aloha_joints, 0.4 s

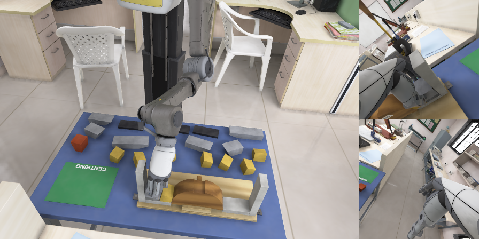R joints 44 106 -33 122 -93 60 -140, 489 -376 495, 0 0 -100, 100 0 0, 104, tips 9 -10 133, 25 112 135, 7 113 135, -11 113 131. L joints 24 18 -7 74 5 -61 30, 713 372 86, 1 -3 -100, -96 -29 0, 42, tips 14 -21 134, 26 -79 136, 7 -80 135, -11 -47 60. Torso joints 906. Base. Camera 1141 606 799, -70 -27 -66, -39 92 4
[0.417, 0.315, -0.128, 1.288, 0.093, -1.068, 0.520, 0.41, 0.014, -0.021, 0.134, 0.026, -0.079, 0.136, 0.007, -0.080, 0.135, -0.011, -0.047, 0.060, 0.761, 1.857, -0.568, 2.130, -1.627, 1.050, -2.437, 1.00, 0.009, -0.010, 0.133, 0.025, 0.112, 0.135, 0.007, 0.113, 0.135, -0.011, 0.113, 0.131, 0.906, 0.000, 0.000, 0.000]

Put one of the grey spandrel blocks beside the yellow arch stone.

[0.414, 0.306, -0.133, 1.248, 0.082, -1.023, 0.526, 0.27, 0.015, -0.045, 0.129, 0.025, -0.067, 0.133, 0.006, -0.068, 0.132, -0.011, -0.046, 0.061, 0.760, 1.859, -0.569, 2.130, -1.627, 1.049, -2.437, 1.00, 0.009, -0.010, 0.133, 0.025, 0.112, 0.135, 0.007, 0.113, 0.135, -0.011, 0.113, 0.131, 0.906, 0.000, 0.000, 0.000]
